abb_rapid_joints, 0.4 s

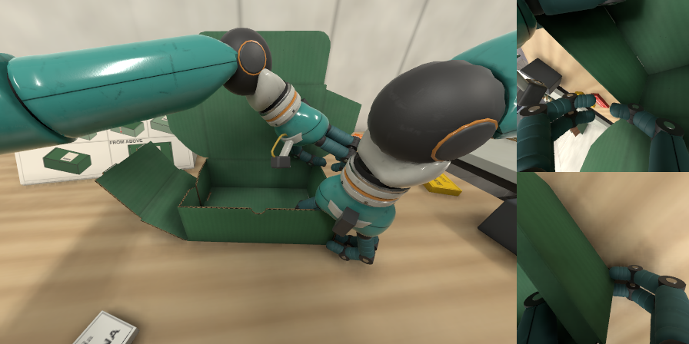R joints 80 51 -94 120 53 -67 -137, 388 -115 6, 24 5 -97, -56 -81 -18, 12, tips 0 -14 128, 12 16 129, -12 14 128. L joints 65 22 -54 86 69 -55 -70, 486 -143 98, 14 -69 -71, 72 56 -41, 17, tips 0 17 130, 12 -17 130, -12 -17 131. Torso joints 476. Base. Head 0 33. Camera 197 0 269, 84 0 -55, 0 -100 0
T_ROB_R: MoveAbsJ [79.7,50.8,-93.8,120.3,52.6,-67.1,-137.3], vmax, fine, tool0;
T_ROB_R: g_MoveTo 11.7;
T_ROB_R: Set_thumb [0.0,-14.1,128.3];
T_ROB_R: Set_index [11.5,15.6,129.3];
T_ROB_R: Set_middle [-11.5,13.8,127.9];
T_ROB_L: MoveAbsJ [65.3,22.2,-54.1,85.6,68.6,-54.9,-70.4], vmax, fine, tool0;
T_ROB_L: g_MoveTo 17.1;
T_ROB_L: Set_thumb [0.0,17.4,129.6];
T_ROB_L: Set_index [11.5,-16.6,130.5];
T_ROB_L: Set_middle [-11.5,-17.0,130.6];
Set_torso [476.2];
Set_base [0.0,0.0,0.0];
Set_head [0.0,33.0];

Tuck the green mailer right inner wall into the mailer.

T_ROB_R: MoveAbsJ [79.4,50.8,-93.9,120.7,51.5,-67.1,-136.9], vmax, fine, tool0;
T_ROB_R: g_MoveTo 0.3;
T_ROB_R: Set_thumb [0.0,-10.2,127.2];
T_ROB_R: Set_index [11.5,10.6,128.2];
T_ROB_R: Set_middle [-11.5,9.5,126.0];
T_ROB_L: MoveAbsJ [65.4,22.1,-54.0,85.1,69.4,-55.0,-71.2], vmax, fine, tool0;
T_ROB_L: g_MoveTo 18.1;
T_ROB_L: Set_thumb [0.0,18.1,130.1];
T_ROB_L: Set_index [11.5,-17.1,130.4];
T_ROB_L: Set_middle [-11.5,-17.0,130.0];
